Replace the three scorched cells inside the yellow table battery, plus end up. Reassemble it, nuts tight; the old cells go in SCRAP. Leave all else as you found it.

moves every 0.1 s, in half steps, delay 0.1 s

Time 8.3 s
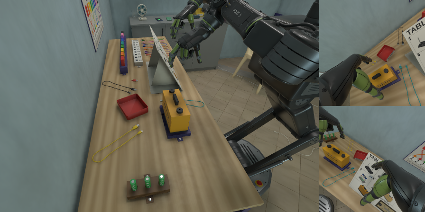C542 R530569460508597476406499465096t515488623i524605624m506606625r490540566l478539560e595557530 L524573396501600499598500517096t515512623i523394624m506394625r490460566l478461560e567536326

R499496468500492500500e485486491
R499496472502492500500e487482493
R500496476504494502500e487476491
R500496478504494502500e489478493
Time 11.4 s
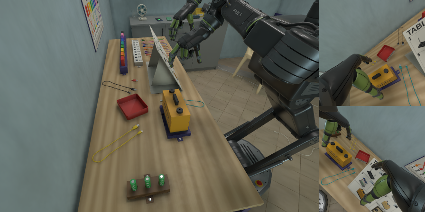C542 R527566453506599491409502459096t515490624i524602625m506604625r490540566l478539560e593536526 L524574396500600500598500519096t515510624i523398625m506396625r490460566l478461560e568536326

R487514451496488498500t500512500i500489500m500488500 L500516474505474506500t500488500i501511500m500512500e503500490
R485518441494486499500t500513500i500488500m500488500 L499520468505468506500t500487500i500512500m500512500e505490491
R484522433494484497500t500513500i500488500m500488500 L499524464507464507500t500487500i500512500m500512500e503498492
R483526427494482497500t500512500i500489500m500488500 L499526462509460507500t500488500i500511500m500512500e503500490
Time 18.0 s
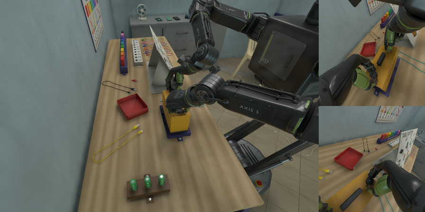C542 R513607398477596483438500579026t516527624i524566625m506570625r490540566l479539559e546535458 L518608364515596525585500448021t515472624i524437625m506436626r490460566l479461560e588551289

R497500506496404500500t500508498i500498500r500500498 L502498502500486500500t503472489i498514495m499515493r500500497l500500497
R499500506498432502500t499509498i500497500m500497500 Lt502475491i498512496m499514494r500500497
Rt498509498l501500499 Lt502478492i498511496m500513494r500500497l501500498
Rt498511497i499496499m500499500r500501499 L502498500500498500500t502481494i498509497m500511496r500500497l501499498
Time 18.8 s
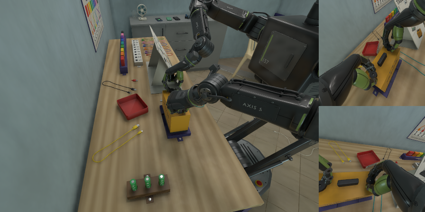C542 R513608398490596473405500532019t517530624i523563625m506564624r490541562l478540556e549535475 L518608364513595527589500455018t515470624i523438625m506436625r491460559l479460554e588550288

Rt500517495i499491498 Ll500499498
Rt500518494m500494498r500500499
Rt500519494i499491497m500493498l500500499 Lr500499499l500499499
R500498504500496500500t500521493i498490497
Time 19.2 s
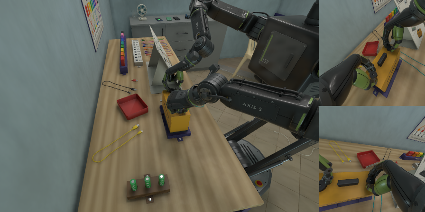C542 R513608398490596473405500532018t517530624i524563625m506564624r490541561l478540556e549535475 L518608364513595527589500455018t515470624i523438625m506436625r490459557l478459552e588550288

R500500504498486500500t500522493r500501499 L502498500500494500500
R499500506496472500500t500523492m500492497r500501498l501501499 L502498500500486500500t501486496i499506498r500498499
R499500506498458500500t501524491i499489496r500501498l501501498 L502498500498474500500
R496500504498446500500t501525491i499488496r500501497e516506547 L504498500498460500500
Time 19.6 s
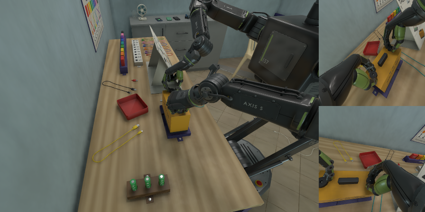C542 R513608398494596471402500522018t517530624i523563625m506563624r490542560l478540555e550536479 L518608364512595527591500459018t515470624i523438625m506436625r490458556l478458551e589549288

R496498504498438500500t500524491l500501498 L506498499500448500500t502486496i499507498e500490502
R496498504498436500500t500523492i498490497r500501498 L506498499500438498500
R496500502498438500500t499521493m499493498l500501499 L506498499500426498500
R498498502498440502500t499520493i498491497m499494498r499500499l500500499 L506498501500418500500t502485495i499508497m499510496
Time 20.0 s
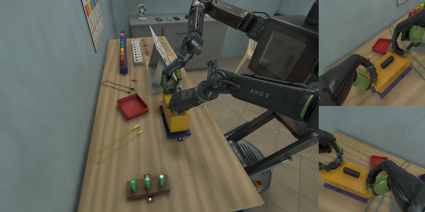C542 R512608398507596472402501479018t518530624i524563625m506563624r490543557l479541552e553536488 L519608364502596529600500494018t515470624i524437625m506436625r490457556l478458551e589546289

R498498502498442502500t499519494 L506498503500410502500e454494548
R496498502498446502500t499517494m500495498 L506498503500404500500t501485495
R496498502498452502500 L506498503500398498500t501482494i498509497m500511496e434492590
R496498502498456502500t499518494e491556509 L507498505500392498500t501481494
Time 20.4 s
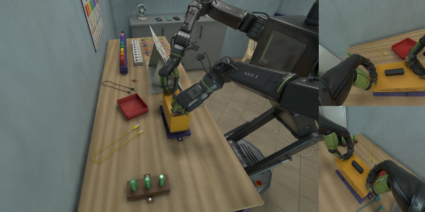C542 R512608398518596477420501441018t518530624i524563625m506563624r489543556l478542551e554539491 L519608364483596524583500556018t516470624i524438625m506436625r490457556l478458551e580545299

R498498502498466500500t499520494i498490497m500494498 L507498505500400500500t502480493i498510497
R498498502498476500500t499521493m500493498r500501499 L507498505500416500500
Ri498489496 L506498503500448498500t502482494i498509497m499512495
R498498502500496502500t499520493 L506498501500480498500
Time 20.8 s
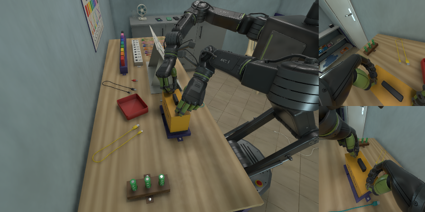C542 R512608398524596482438500421018t518531624i523564625m506563624r490543556l478541551e552548492 L519608365471595506521501598018t515469624i524438625m507436626r490457556l478458551e567547320

Rt498519494m500494498 Lt502484495m499511495
hold
R502498500 L502498500500500500500t501485495i499509497m500510496
hold
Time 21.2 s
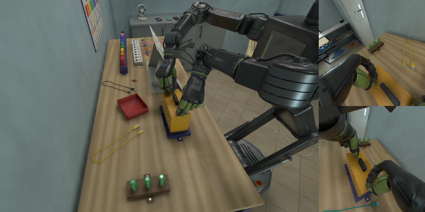C542 R512608398523596482439500421018t518530624i523563625m506563624r490543556l478541551e552548492 L519608364471595504517501599018t516470624i524437625m506436625r490457556l478458551e567548321

hold
hold
R502498500 L502498500500500500500
hold
hold
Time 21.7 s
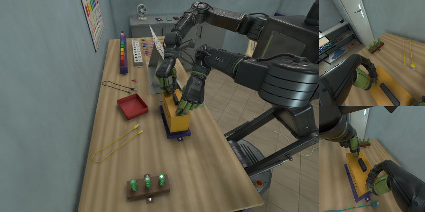C542 R512608398523596482439500421018t518531624i523563625m506564624r490543556l478541551e552548492 L519608364470595503516501599018t516470624i524438625m507436625r490457556l478458551e567548321

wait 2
R500498502t499511497i500494499m500496499 L504498500502502500500t500491498i499504499m500505498
R500498504500502500500t500501500i500499500m500499500 L504498500502510498500t500499500i500501500m500501500
R500500504500508500500t500498500i500502500m500502500 L504498500502534498500t500502500i500498500m500498500
R502500502500516500500t500496500i499504500m500504500 L502498498500560500500t500504500i500496500m500496500
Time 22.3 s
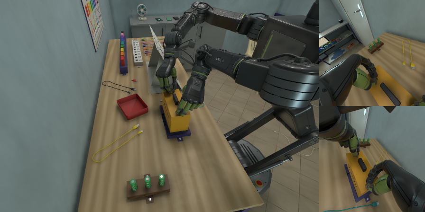C542 R512608398523596482438500422020t518529625i524565626m506564624r490543556l478541551e553547493 L519608364472596506522500597020t517471624i524437625m507436625r490457556l478458551e568547317

R502498502500528500500t499494499i499505499m500506500r500499502l500499501 L500498496500584502500t499505500i500495500m500494500r500501502l500501501e543488418
R504498500500540498500t498494500i500505500m500507501r500498503l500499503 L499498494500600502500t499504500i499495500m500494500r500502504l500502503
R506498499502548498500t498497500m500507501r500498507e505464491 L499496494500600500500t499502500r500503505l501502506e562498408
R506500499502552498500t498499500i501501500m500505501r500500504l501499506 L499496494500590500500m500499500r500501506l500501504
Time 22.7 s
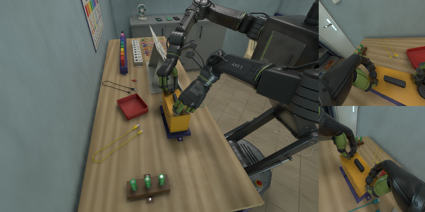C542 R512608399519596477424500435031t517524624i523570625m506570624r490542558l478541552e554542493 L519608365479596520570500571030t516476624i524431625m507430625r490458558l478459552e576546304

R504500500502556498500m500504501r500500503 L498496496500582502500l500500503e551504441
R504502502502564498500i500499500r500500502l500500503 L496498496502578500500m500501500r500500504l500500502
R504502502502572500500m500502501r500500502l500500502 L496498498502574500500e531492471
R506502501502582498500r500500502 L496500498502568500500r500500502
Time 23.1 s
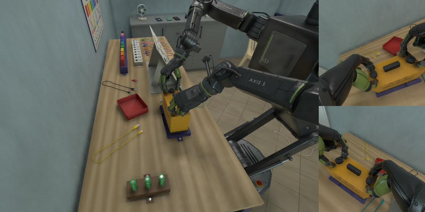C542 R512608398507596471403500478034t515523624i524570625m507574625r490541563l478540558e553538488 L519608364498596529600499509032t516477624i523429625m507429625r490460565l478460558e588545290

R508502499502592498500m499500501 L496498500500562500500l501500501
R508502499504598498500m499499501r500499501 L496496500500556502500
R508504497504608496500r500499501e471498384 L496496500502552502500
R510502495502604496500m500499501e479502383 L498498500502542502500l500501501
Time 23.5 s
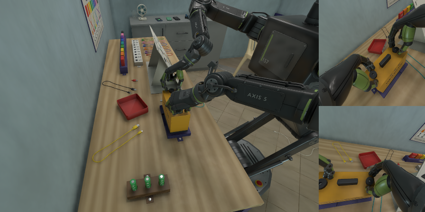C542 R512607398487595473410500544034t515523624i524570625m506574626r490541565l478540559e547537470 L518608364510596527594500465032t516477624i523429625m507430625r490460566l479460559e589548289

R510500495504590498500 L500498502500530500500
R508498497504564498500m500497500r500500501 L502498502498518500500
R506498501502530498500m500497499
hold
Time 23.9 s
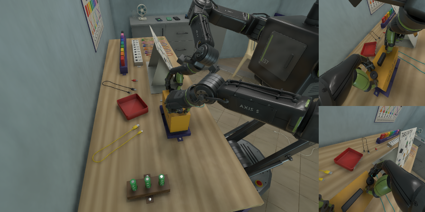C542 R512608398475596484447500585033t515523624i524570625m506573626r490540566l478540559e545539456 L518608364515596525586500448032t516477624i523429625m507430625r490460566l479461560e588551289

hold
hold
R502500500t500504500i500495500m500495500 Lt499496500i500505500m500505500
L502498500
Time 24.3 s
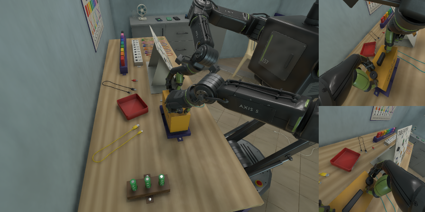C542 R513607398475596485449500586032t515523624i524570625m506571625r490540566l478540559e545539455 L518608364515596525585500448032t516477624i523429625m507430625r490460566l479461560e588551289

R502498500500498500500t500504500i500495500m501500500 Li500505500m500505500
R502498500498496500500t500504500i500496500m500501499 L504498502t500497500i500505500m500504500
R502500500498492500500t500504499i500498499m500496498 L504498502500498500500t500497500
R502500502500486500500t500506499i500497499m500494499r500500498l501500499 L502498502500496500500t500497500i500500499m499500500
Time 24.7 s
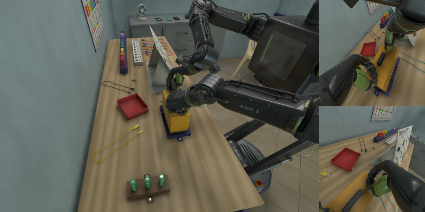C542 R513608398475596485448500585025t515527624i524564626m506570625r490540566l478540559e545539456 L518608364515596525585500448022t515472624i524435626m507435626r490460566l479461560e588551289

R502498504500468500500t500506498i499497499m500493499 L504498502500492500500t501493498i499505498m499505498
R500498504498448500500m500494499r500500498l501500498e507488550 L504498502500486500500t503477492i498513496m499512495r500500497l500499498
R498500504496422500500 L504498502500474500500t505466485i497519494m499518492l501500497e504470502
R496500504496400500500t499508498i500496499r500500499l500500499 L504498502500460500500t505468486r500500497l501500497
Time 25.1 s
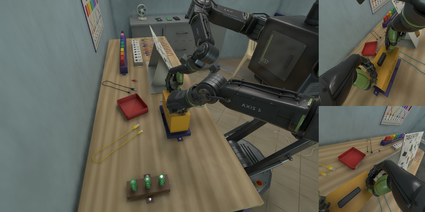C542 R513607398479596480430500571023t516528624i523564625m506567624r490540564l479540558e546537462 L518608364514596526588500453019t514470624i523436625m506436625r490460565l479461559e588549289

R497500506496396502500t500508498i500495499m500500501r500500499e526508612 L504498502498450500500t505470488m500516493r500500497l501499497e502478502
R496500504496402502500t500509498m500499501r500501498l500500499 L504498502500442500500t504474490i499516494m501513494r500500497l501500498
R498498502498410502500t499511498i499494499 L506500501500436500500t504477492i499514496m501511495r500500497l500500498
R498500502498418500500t499512497i499493498m500498500e522498548 L506498501500430500500t503481493i499511496m500509496r500500497l500500498
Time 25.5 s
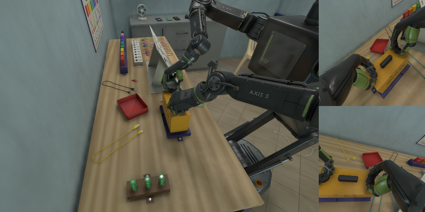C542 R512608398501596471400501498020t517529624i524564625m506564624r490541563l479540557e552539487 L519608364502596529600500492017t514470624i524437625m506437625r490460561l479460555e589544289

R498500500498426500500t499513496i499491497m500496499l500500499e516486525 L506498501502426500500t503485495i498509497m500508497l500500498
R498500500496436500500t500514496m500495499r500500499 L506498503502420500500t503488497i499508498m500507498r500499498l500499498
R498500500496444500500t500515496i498490497 L506498503500416498500t503488497m500506498e446492565
R498498500496450502500t500516495m500494499r500500498l500501499 L507498505500408498500t503486496i499509497m500507497r499499498l500499499
